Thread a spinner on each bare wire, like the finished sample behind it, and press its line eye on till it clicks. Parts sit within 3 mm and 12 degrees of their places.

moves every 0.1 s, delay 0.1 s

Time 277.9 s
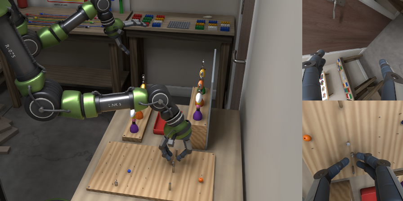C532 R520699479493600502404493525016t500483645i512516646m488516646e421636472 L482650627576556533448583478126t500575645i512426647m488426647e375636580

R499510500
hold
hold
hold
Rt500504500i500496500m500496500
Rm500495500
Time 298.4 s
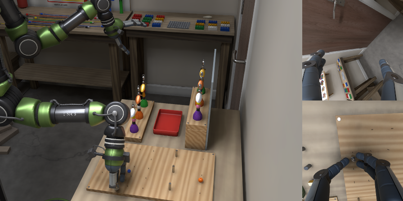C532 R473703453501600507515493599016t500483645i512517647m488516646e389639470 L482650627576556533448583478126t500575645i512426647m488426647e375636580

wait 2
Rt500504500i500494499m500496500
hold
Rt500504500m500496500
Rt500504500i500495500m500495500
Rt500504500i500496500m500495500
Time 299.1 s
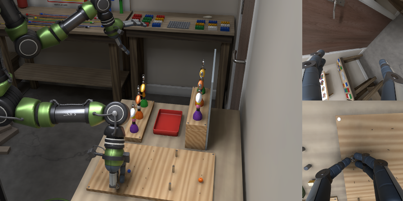C532 R473703453501600507515493599008t500487645i512511646m488512646e389639470 L482650627576556533448583478126t500575645i512426647m488426647e375636580

Rt500504500i500496500
Rt500499500i500501500m500495500
Rt500501500i500499500m500499500
Rt500503498i500496498m500499499
Rt500504499
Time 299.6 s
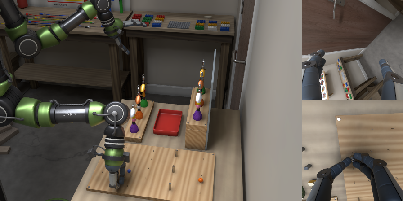C532 R473703453501600507515493599003t500489645i512511647m488507647e389639470 L482650627576556533448583478126t500575645i512426647m488426647e375636580

hold
Ri500496499
R499499500
R499497500
R499495500
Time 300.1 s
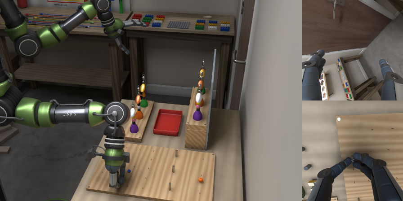C532 R473703453501600507515493599002t500490645i512510647m488507646e389639470 L482650627576556533448583478126t500575645i512426647m488426647e375636580

R499494500
R499491500
R500484502
R500476506500499500500
R502469512500496500500
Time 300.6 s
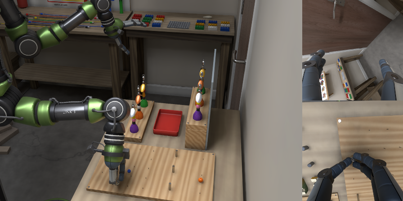C532 R473698454501600507515493599002t500490645i512510647m488507646e389639470 L482650627576556533448583478126t500575645i512426647m488426647e375636580

R502466519500491500500
R503466525500486500500
R504468529500482500500
R505471532500480500500
R505473534500479500500
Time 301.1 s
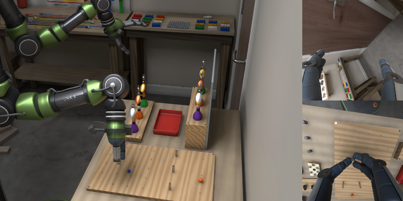C532 R475684464500600507497493600002t500490645i512510647m488507646e389639469 L482650627576556533448583478126t500575645i512426647m488426647e375636580

R506475536500479500500
R506477537501478500500
R506478538501479500500
R505480539501479500500
R506481539501479500500
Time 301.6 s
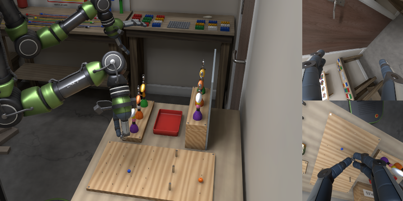C532 R478673480497600506464493593002t500490645i512510647m488507646e393639468 L482650627576556533448583478126t500575645i512426647m488426647e375636580

R506482540501479500500
R506483540501479500500
R506484540500479500500
R506485540500479500500
R506486541500479500500
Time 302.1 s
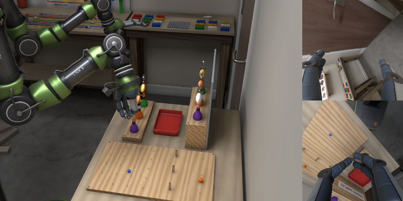C532 R480665499495600505436493576002t500490645i512510647m488507646e399639471 L482650627576556533448583478126t500575645i512426647m488426647e375636580

R506487542501479500500
R506490541501479500500
R506492538501479500500
R505495532501482500500
R504498526501486500500
